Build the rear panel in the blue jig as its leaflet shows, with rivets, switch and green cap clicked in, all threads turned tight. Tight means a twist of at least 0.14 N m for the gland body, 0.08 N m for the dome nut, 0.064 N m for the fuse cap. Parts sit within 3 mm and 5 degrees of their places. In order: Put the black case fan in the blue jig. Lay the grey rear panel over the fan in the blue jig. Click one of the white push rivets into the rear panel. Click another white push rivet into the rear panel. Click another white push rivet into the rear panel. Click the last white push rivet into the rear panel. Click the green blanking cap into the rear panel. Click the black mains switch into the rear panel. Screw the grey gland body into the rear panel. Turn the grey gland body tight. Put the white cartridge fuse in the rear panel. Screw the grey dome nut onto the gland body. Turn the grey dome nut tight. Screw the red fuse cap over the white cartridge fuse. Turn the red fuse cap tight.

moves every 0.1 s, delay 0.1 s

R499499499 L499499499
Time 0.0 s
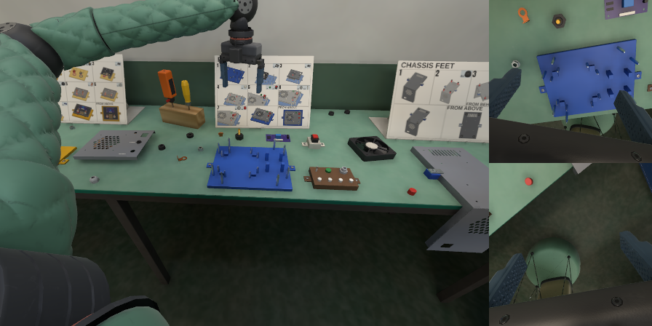C540 R639546324500600500589500455110e684511208 L499559416500600500589500455110e381523373 E526539

B501500505
B503502517
B506504533
R498498501 B508505547
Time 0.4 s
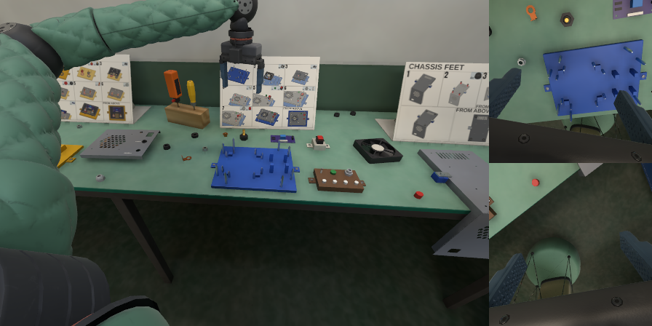C540 R638546325500600500589500455110e684511206 L499558417499600500589501455110e383523375 E526539

B510506557
B511507565
B512507567
B512507567
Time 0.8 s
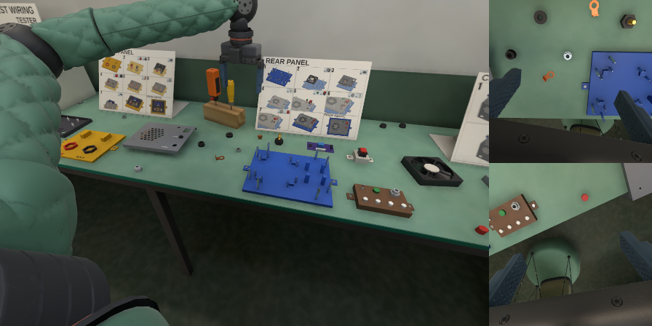C540 R639546324500600500589500455110e684511202 L499559416500600500589500455110e386523375 E526539

B510506560
B508505549
B506504533
B503502518
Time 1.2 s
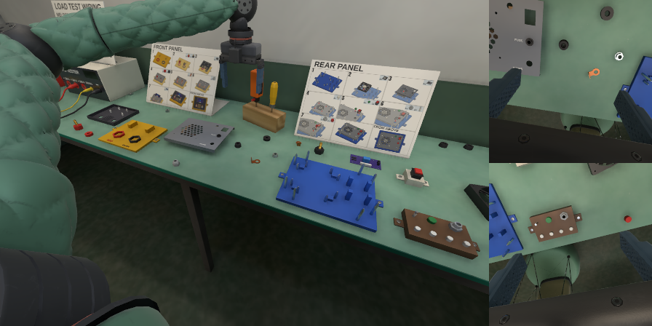C540 R639545324500600500589500455110e685511205 L499559416500600500589500455110e384523373 E526539

hold
hold
L501498499
hold
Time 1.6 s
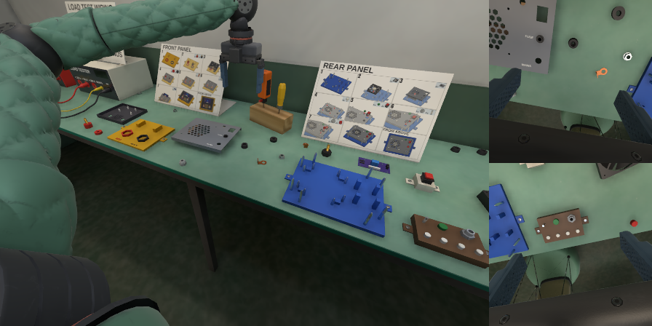C540 R639546324500600500589500455110e684511208 L499559416500600500589500455110e381523373 E526539

hold
hold
hold
R507508500500499500460 L489504503499500498460
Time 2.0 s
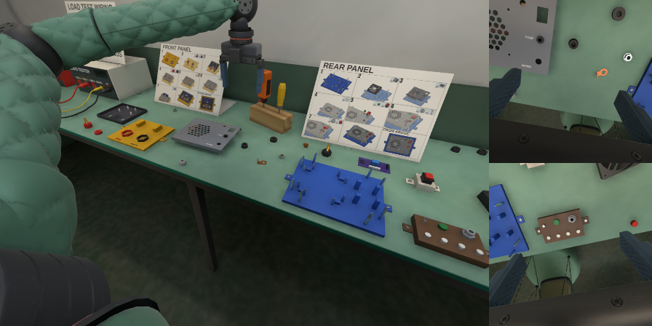C540 R639546324500600500589500455110e684511208 L499559416500600500589500455110e382523373 E526539

R515518502500498500460 L477512509498500496460
R522528504500497500460 L466519515498499494460
R527533506500496500460e505517501 L460522518497499493460
R530537506500495500467e504515501 L456524519497499493460
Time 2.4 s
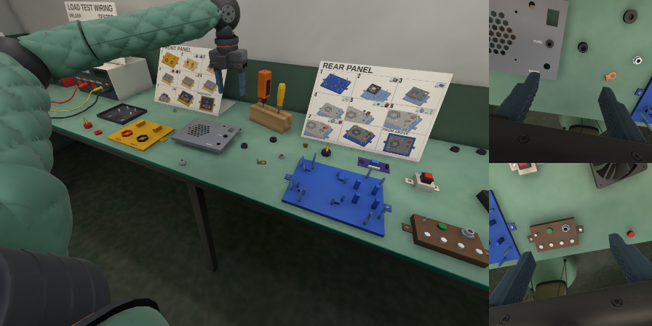C540 R646555326500600500591500459076e686515207 L488565421506600497590493456062e374529370 E526539

R531538506501495500500 L456524519497499493460
R531538505501496499500 L457523518497499492470e477517484
R532539505500496499500 L457524519497499492500e477516483
R532539505500496500500 L456524519497499493500e481515485
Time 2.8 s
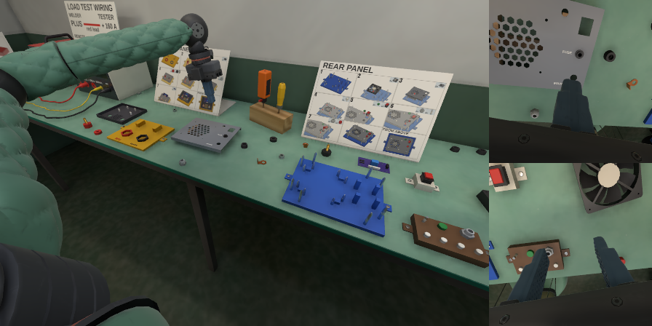C540 R662575329500600500594500466054e688524205 L467578431519598491588479458000e357540359 E526539

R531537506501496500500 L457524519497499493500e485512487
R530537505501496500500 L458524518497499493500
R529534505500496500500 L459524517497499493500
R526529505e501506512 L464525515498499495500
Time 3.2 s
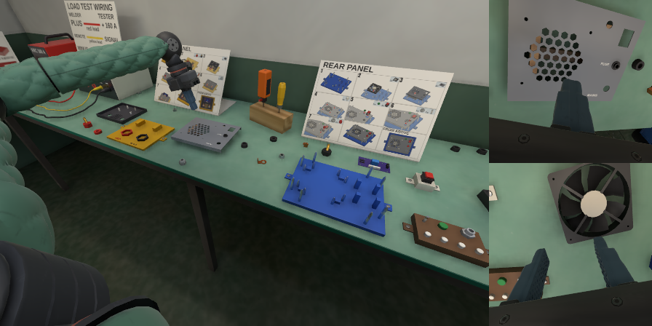C540 R673589332499600500596501471054e689529205 L451587439529595487586469461000e351543353 E526539

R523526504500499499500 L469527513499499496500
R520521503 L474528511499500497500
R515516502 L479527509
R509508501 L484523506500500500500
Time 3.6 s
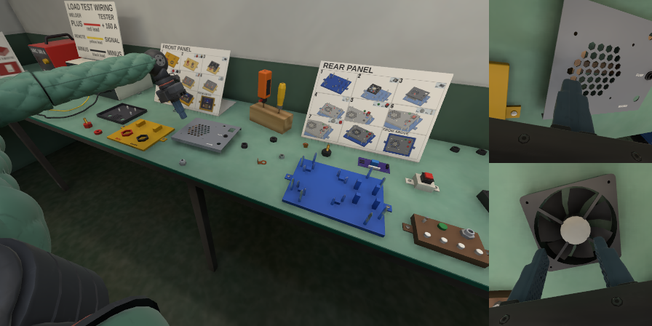C540 R683600334500600499596500472054e690533207 L438600445534593485584463462000e347548349 E526539

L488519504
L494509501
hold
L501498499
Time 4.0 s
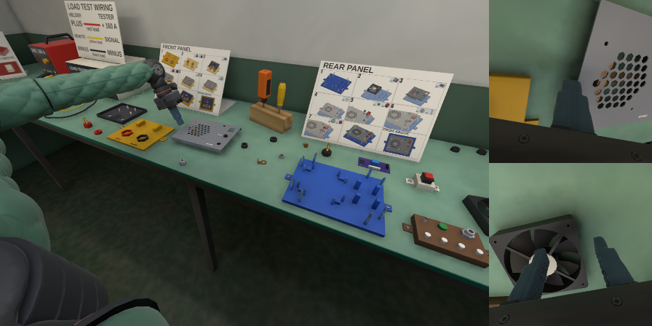C540 R684601334500600500596500472054e690533208 L434607447534593485585462462000e346550348 E526539

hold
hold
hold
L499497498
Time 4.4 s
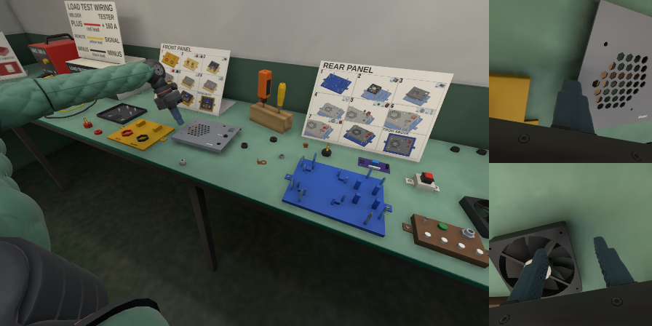C540 R684602334500600500596500472054e690533208 L434607447534593485585463462000e346550348 E526539

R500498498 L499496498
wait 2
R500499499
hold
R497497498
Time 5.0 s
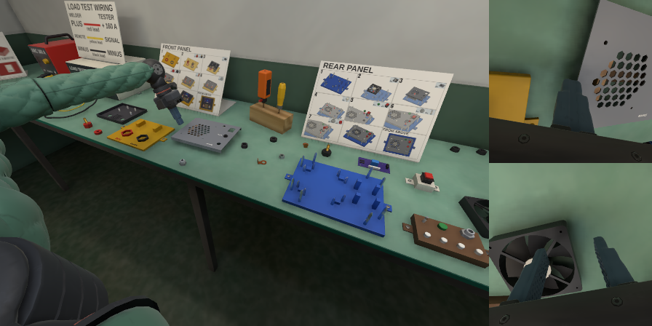C540 R684601334500600500596500472054e690533208 L434607447534593485585463462000e346550348 E526539

R488493495
R477491491
R466494488501499500500
R464500488
